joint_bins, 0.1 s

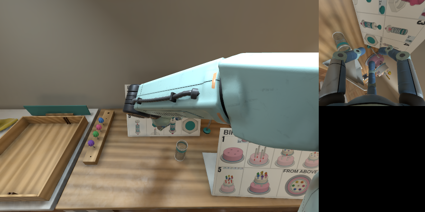R joints -36 4 112 -53 61 111, 430 117 1032, 44 -44 -78, 53 -57 62, 37, tips 0 -26 147, 23 14 146, -23 13 146. Torso joints 191. Base. Head -6 42. Camera 60 202 1446, 74 -7 -67, -10 -100 0

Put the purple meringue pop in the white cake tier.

122 131 126 128 123 125 67 128 128 128 128 128 128 128 128 128 128 128 128 128 128 128
